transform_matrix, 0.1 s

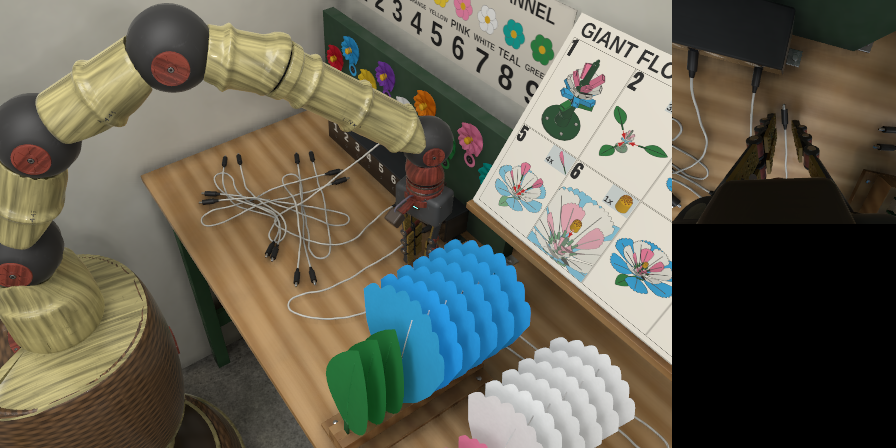R 674 -195 37, 4 2 -100, 34 -94 0, 24. Camera 179 -831 919, 32 63 -71, 88 -48 -4
matrix: 0.938 0.345 0.041 0.674 0.344 -0.939 0.020 -0.195 0.045 -0.004 -0.999 0.037; gripper: 0.024

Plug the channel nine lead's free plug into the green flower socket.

matrix: 0.935 0.353 0.042 0.676 0.353 -0.936 0.020 -0.197 0.047 -0.004 -0.999 0.023
